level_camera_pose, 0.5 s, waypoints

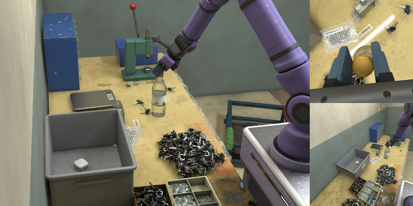R 36 771 1654, -58 79 20, 33 1 94, 31. Camera 1060, 2 49 87, 100 -3 0
R509693663442579520533501594031

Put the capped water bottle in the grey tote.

R507683662441579519531501595000
